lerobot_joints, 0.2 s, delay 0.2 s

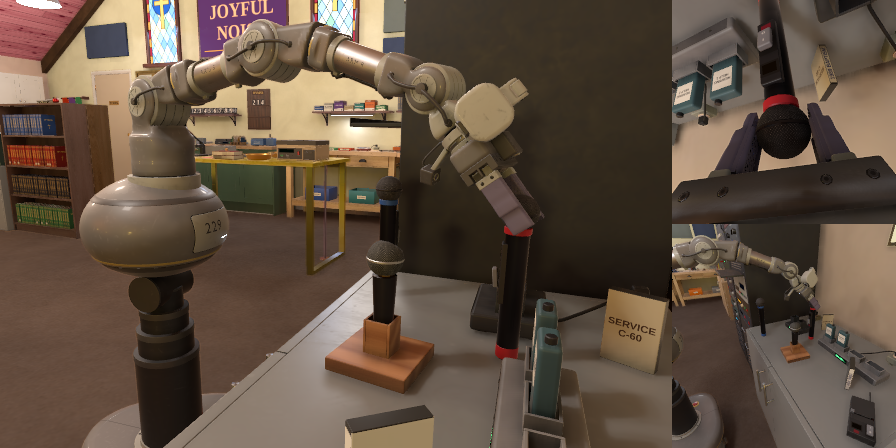R joints 18 71 -4 39 6 31 -3, 810 -270 117, 59 -21 -78, 33 95 0, 51. Torso joints 161. Camera 736 -914 233, -28 94 -20, 96 29 1
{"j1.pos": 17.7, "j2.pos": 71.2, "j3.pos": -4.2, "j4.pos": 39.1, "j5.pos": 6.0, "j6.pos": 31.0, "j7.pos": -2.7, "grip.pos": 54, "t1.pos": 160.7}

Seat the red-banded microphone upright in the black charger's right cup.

{"j1.pos": 15.6, "j2.pos": 64.2, "j3.pos": -5.6, "j4.pos": 39.8, "j5.pos": 5.3, "j6.pos": 37.3, "j7.pos": -0.3, "grip.pos": 44, "t1.pos": 160.9}
